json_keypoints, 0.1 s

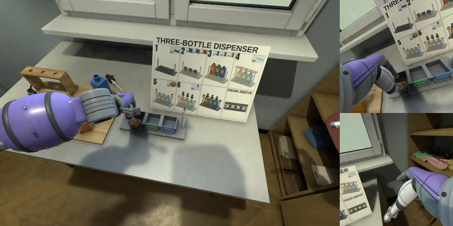R 411 -436 243, 44 45 -78, 71 -70 0, 96, tips 15 -12 123, 21 106 124, 4 106 125, -13 107 122. L 472 153 95, 2 -10 -99, -100 -8 -1, 9, tips 15 -29 124, 16 -63 126, 6 -44 70, -10 -40 64. Base. Head 3 54. Camera 148 4 573, 58 3 -81, 5 -100 0
{"right": {"points": [357.9, -490.5, 336.0, 369.6, -395.7, 243.0, 452.1, -477.3, 242.6], "thumb": [15.0, -12.0, 123.1], "index": [21.1, 105.7, 124.2], "middle": [4.0, 106.2, 125.3], "ring": [-12.5, 106.7, 121.6]}, "left": {"points": [470.4, 165.6, 214.5, 457.7, 151.8, 95.1, 486.8, 154.1, 95.3], "thumb": [15.2, -29.1, 124.4], "index": [15.5, -62.7, 125.9], "middle": [6.3, -43.8, 70.0], "ring": [-9.9, -40.0, 64.1]}, "base": [0.0, 0.0, 0.000], "head": [0.051, 0.948]}

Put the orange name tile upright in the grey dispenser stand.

{"right": {"points": [358.0, -490.4, 335.9, 369.6, -395.7, 242.9, 452.1, -477.2, 242.5], "thumb": [14.9, -11.9, 123.1], "ring": [-12.6, 106.7, 121.6]}, "left": {"points": [470.4, 165.4, 214.2, 458.8, 151.7, 94.7, 485.4, 153.8, 94.9], "thumb": [15.2, -30.7, 124.3], "index": [15.3, -63.2, 126.0], "middle": [6.3, -43.8, 71.5], "ring": [-9.9, -40.1, 65.3]}, "base": [0.0, 0.1, 0.000], "head": [0.049, 0.946]}
